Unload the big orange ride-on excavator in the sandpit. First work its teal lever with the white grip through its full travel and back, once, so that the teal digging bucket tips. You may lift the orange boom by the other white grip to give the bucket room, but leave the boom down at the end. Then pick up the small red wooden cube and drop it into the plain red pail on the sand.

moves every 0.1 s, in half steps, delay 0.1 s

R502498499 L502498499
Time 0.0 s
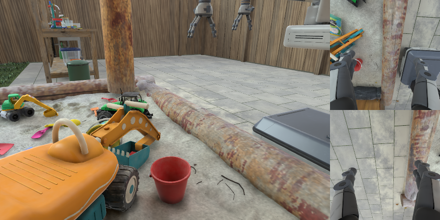C520 R636497653500600500409500459126t500425646i512574647m488574647e652440634 L547506542499600500591501542126t500575645i512426647m488426647e570449533

hold
R502504500e500508500 L502504500e500506500
R500512500 L500512500
R500522500e500524500 L500520500e500524500
R500526498e500530500 L500526498e500530500
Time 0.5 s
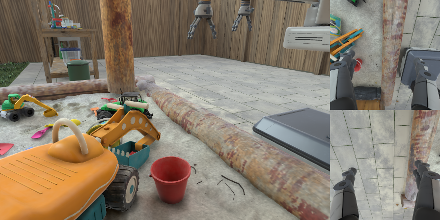C520 R636499653500600500409500459126t500425646i512574647m488574647e652442634 L547508542500600500591501542126t500575645i512426647m488426647e570451533

R502536499e500540500 L502536499e500540500
R502540499e500542500 L502540499e500544498
R502548500e500550500 L502548500e500550500
R500556500e500556500 L500556500e500556500
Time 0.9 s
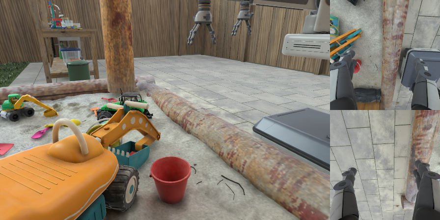C520 R636508653500600500409500459126t500425646i512574647m488574647e652449634 L547516542500600500591501542126t500575645i512426647m488426647e570458533

R500552500e500554500 L500552500e500552500
R502548499e500550498 L500548498e500550500
R502542499e502546499 L502542499e502546500
R502546499e500548500 L502544499e502548500
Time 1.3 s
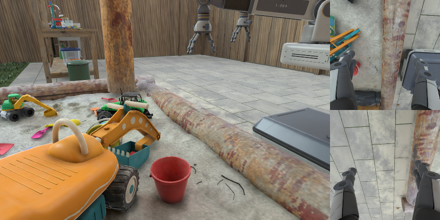C520 R636519653500600500409500459126t500425646i512574647m488574647e652460634 L547527542500600500591501542126t500575645i512426647m488426647e570469533

R500542500e500546500 L502542500e500544500
R500546500e500548500 L500546500e500548500
R500546500e500548500 L500546500e500548500
R502544499e500548498 L500544498e500546500
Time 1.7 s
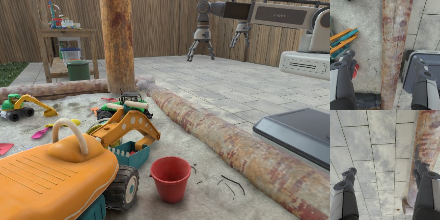C520 R636528653500600500409500459126t500425646i512574647m488574647e652469634 L547537542500600500591501542126t500575645i512426647m488426647e570478533

R502542499e502546499 L502542499e502546500
R502544499e500548500 L502544500e502548500
R500548500e500550500 L502548500e500550500
R500548500e500550500 L500548500e500550500
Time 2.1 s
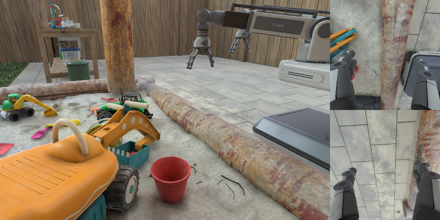C520 R636538653500600500409500459126t500425646i512574647m488574647e652479634 L547546542499600500591501542126t500575645i512426647m488426647e570488533

R500544500e500548500 L500544498e500546500
R502544499e500548500 L500544498e500546500
R502538499e502542500 L502538499e500542500
R502542500e500544500 L502540500e500544500
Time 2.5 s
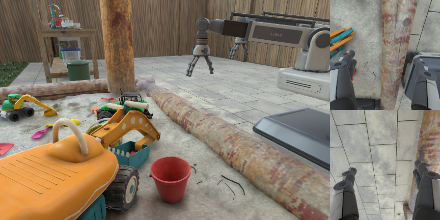C520 R636548653500600500409500459126t500425646i512574647m488574647e652489634 L547556542500600500591501542126t500575645i512426647m488426647e570498533

R500544500e500546500 L502542500e500546500
R500546500e500548500 L500546500e500548500
R500544498e500546498 L500544500e500548500
R502546499e500548500 L500546500e500550500
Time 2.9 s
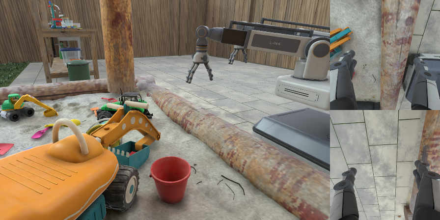C520 R636557653500600500409500459126t500425646i512574647m488574647e652498634 L547565542500600500591501542126t500575645i512426647m488426647e570507533

R502546499e500548500 L502546500e502548499
R502540500e500542500 L502540499e500544500
R500540500e500542500 L500540498e500542500
R500536500e500540500 L500536498e500540500
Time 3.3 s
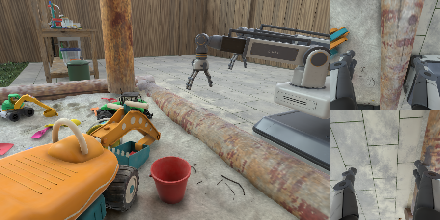C520 R636566653500600500409500459126t500425646i512574647m488574647e652508634 L547574542500600500591501542126t500575645i512426647m488426647e570516533

R500540500e500544500 L500540500e500544500
R500544500e500548500 L500544500e500546500
R502548500e500550500 L500546500e500548500
R502544499e500546498 L502544500e500546500
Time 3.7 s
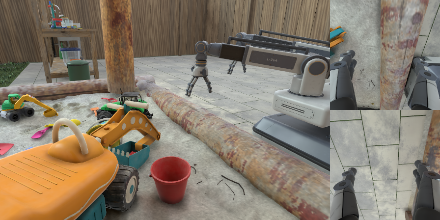C520 R636575653500600500409500459126t500425646i512574647m488574647e652516634 L547584542500600500591501542126t500575645i512426647m488426647e570525533

R502536499e500540498 L502536500e502540500
R500532500e500536500 L500532500e500536500
R500526500e500532500 L500526498e500530500
R500518500e500522500 L500518498e500522500
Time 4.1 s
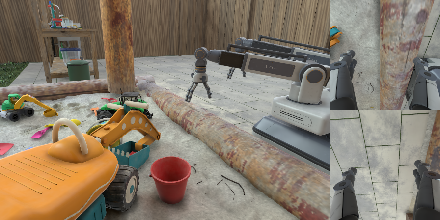C520 R636583653500600500409500459126t500425646i512574647m488574647e652525634 L547591542499600500591501542126t500575645i512426647m488426647e570534533

R500510498 L502510500
L500504500
hold
hold
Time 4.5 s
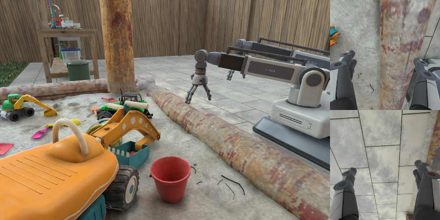C520 R636585653500600500409500459126t500425646i512574647m488574647e652528634 L547594542499600500591501542126t500575645i512426647m488426647e570537533

hold
L499498496512496501500t500492500i500509500m500509500
L498500493527490501500t500488500i500512500m500512500
L493500488541484502500t500489500i500511500m500511500
L487500484551480503500t500491500i500511500m500511500
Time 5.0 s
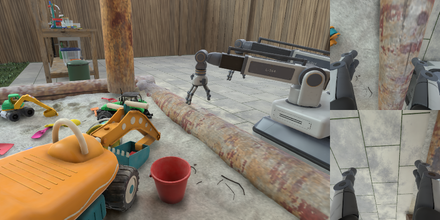C520 R636585653500600500409500459126t500425646i512574647m488574647e652528634 L546594542499600508590497544117t500568646i512434647m488434647e570537529

L477496478559472505500t500493500i500511500m500511500
L468492471563466506500t500494500i500511500m500511500
L458486462564462508500t500494500i500511500m500511500
L451484457562458509500t500494500i500511500m500511500
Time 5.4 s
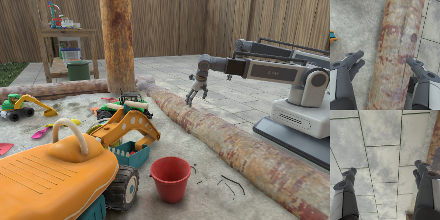C520 R636585653500600500409500459126t500425646i512574647m488574647e652528634 L542593539492590544581480555094t500558646i512447647m488447647e572542508

L442480446559454511500t500493500i500511500m500511500
L436478434557452510500t500492500i500504500m500504500
R502498500 L431476421555450510500t500491500i500505500m500505500
L428476411553450509500t500491500
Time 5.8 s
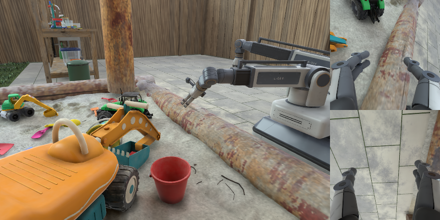C520 R636585653500600500409500459126t500425646i512574647m488574647e652528634 L530590529469564570564460565075t500550646i512458647m488458647e574551488

L428476403549448508500t500500499
L428476395548448508500t500490499i500511499m500511499
R500498500 L432478392544450507500t500496500i500501500m500501500
L437482389542450506500t500489499i500506499m500506499
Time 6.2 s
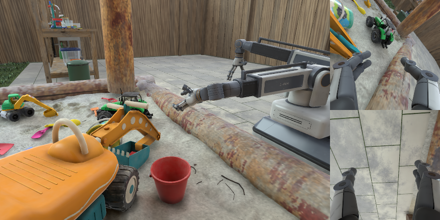C520 R636585653500600500409500459126t500425646i512574647m488574647e652528634 L515584509440535572544439566064t500544646i512462647m488462647e576561472

L442484388540452506500t500501500i500495500m500495500
L445486385538452505500t500502500i500496500m500496500
L449488384536452503500
L455490383536452503500
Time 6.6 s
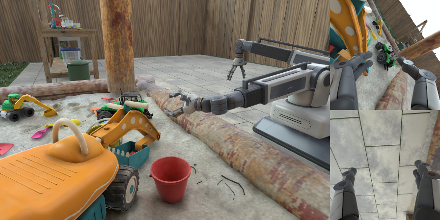C520 R636585653500600500409500459126t500425646i512574647m488574647e652528634 L502581486418514555525423558059t500539645i512463646m488463646e575568461

L461494393534456503500
L467494403531462502500
L476494424522468502500
L484496442516476500500
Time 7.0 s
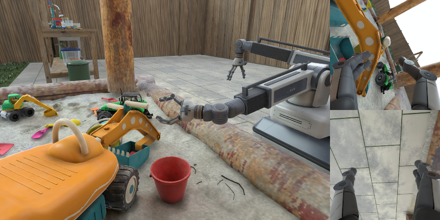C520 R636585653500600500409500459126t500425646i512574647m488574647e652528634 L493580463405503530511410543062t500540645i512461647m488461647e574573455

L491498469510486501500
hold
hold
hold
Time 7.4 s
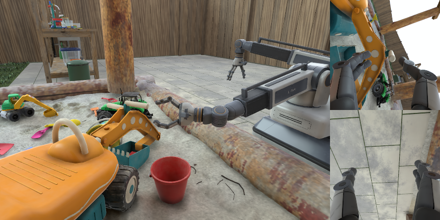C520 R636585653500600500409500459126t500425646i512574647m488574647e652528634 L491579455402500519507407536062t500540645i512461647m488461647e573574453

hold
hold
L501492502
hold
hold
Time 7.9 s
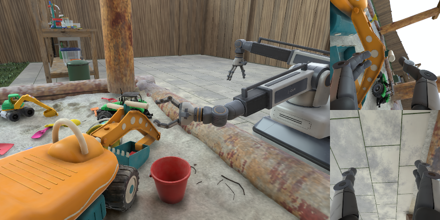C520 R636585653500600500409500459126t500425646i512574647m488574647e652528634 L491579455402500519507407537062t500540645i512461647m488461647e573574454

hold
L489490512t500492500i500508500m500508500
L475484525500498500500t500488500i500512500m500512500
L464480534t500488500i500512500m500512500
L458482537500496500500t500488500i500512500m500512500
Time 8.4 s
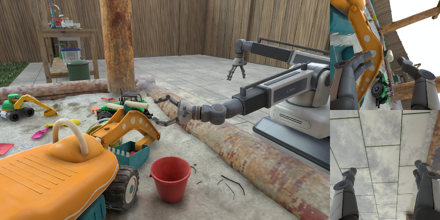C520 R636585653500600500409500459126t500425646i512574647m488574647e652528634 L489578458402500519507407537051t500534646i512467647m488467647e571573456

L452486533t500488500i500512500m500512500
L453492529t500488500i500512500m500512500
L460496521t500496499i500503499m500503499
L469496515t500490497i500508498m500508498
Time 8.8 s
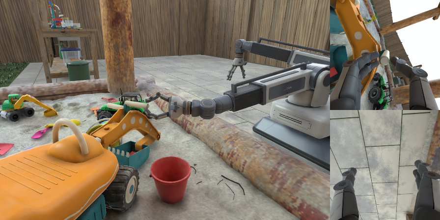C520 R636585653500600500409500459126t500425646i512574647m488574647e652528634 L479575464402500517506407537022t500520646i512481647m488481647e563571462

L483498508t500497499i500502499m500502499
L495498503t500490497i500508498m500508498
Lt500485494i500512496m500512496
Lt500481492i500515495m500515495
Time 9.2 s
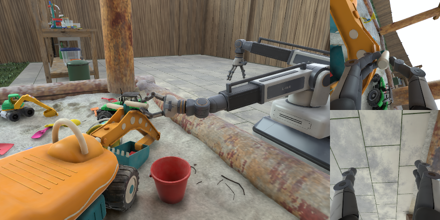C520 R636585653500600500409500459126t500425646i512574647m488574647e652528634 L475575466402500517506407537015t500516645i512484646m488484646e559571463

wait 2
Li500513495m500512495
Lt500483493i500512496m500512496
Lt500484493i500511496m500511496
Lt500485493
Lt500485494i500510496m500510496
L499490498504500501500t500486494
L496478491511500499500
L492462483517500498500
L489448477523500498500
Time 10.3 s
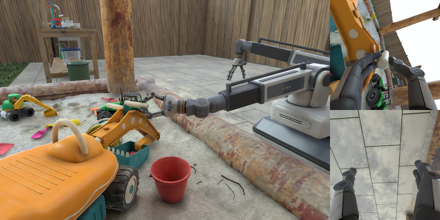C520 R636585653500600500409500459126t500425646i512574647m488574647e652528634 L475575466402500517506406534013t500514644i512484646m488484646e559571463

L487436470530502497500i500514495m500515495
L486424457536502495500
L484418440543502492500
L483420428550504492500
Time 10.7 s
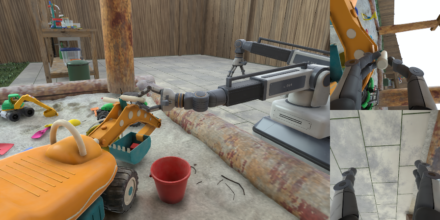C520 R636585653500600500409500459126t500425646i512574647m488574647e652528634 L472564460402500518503401515013t500513644i512483646m488482646e556562457

L484428416556506490500
L486438410561508489500
L489448406563510487500
L489462406564510485500
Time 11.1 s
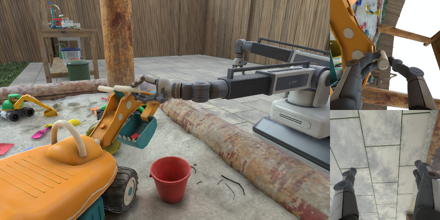C520 R636585653500600500409500459126t500425646i512574647m488574647e652528634 L469551445403501523494403478013t500513644i512484646m488482646e551551441

L490476411564510483500t500489495i500512495m500515495
L490494417564510483500
L492514428563510481500
L492532442561508480500
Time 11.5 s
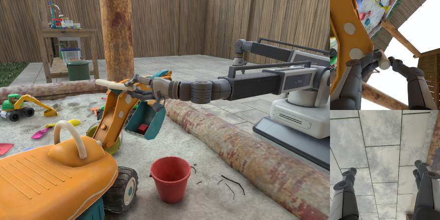C520 R636585653500600500409500459126t500425646i512574647m488574647e652528634 L467546428405501532480422441013t500514644i512486646m488482646e547547422

L494546457561502480500
L496556468566494477500
L498564477568490476500t500487494i500509497m500517494
L500564484568490476500m500515495
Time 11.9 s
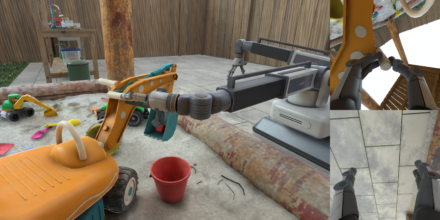C520 R636585653500600500409500459126t500425646i512574647m488574647e652528634 L467553420407500536468451419013t500514645i512487645m488482646e544554412

L501560488554494483500
L501550490532496489500
L500540492514496495500
L498528493
